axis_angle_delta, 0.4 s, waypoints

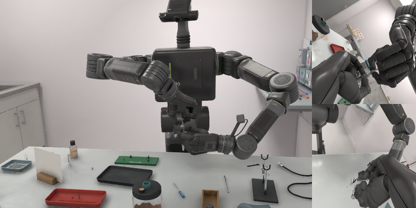R 444 -29 192, -7 4 -100, -59 80 8, 0, tips 18 36 106, 19 54 108, 6 44 69, -9 40 61, -20 39 55. L 437 -40 176, -65 -73 21, -75 67 2, 0, tips 18 -36 106, 19 -55 108, 7 -45 62, -11 -43 55, -23 -42 51. Base. Camera 1378 -72 502, -97 -5 -24, -4 100 -4

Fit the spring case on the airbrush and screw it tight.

right position: 0.1 -0.2 -0.1; rotation: -0.03 -0.01 -1.00 33.3; thumb: 0.1 0.5 -0.3; index: 0.2 -0.8 -0.4; middle: 0.0 0.0 -0.4; ring: -0.1 0.0 -0.3; little: 0.0 0.0 -0.3
left position: 0.0 0.0 0.1; rotation: 0.04 -0.97 -0.22 0.1; thumb: 0.2 -1.9 -1.1; index: 0.5 2.0 -1.8; middle: 0.0 0.0 -0.1; ring: 0.0 0.0 0.0; little: 0.1 0.0 -0.1
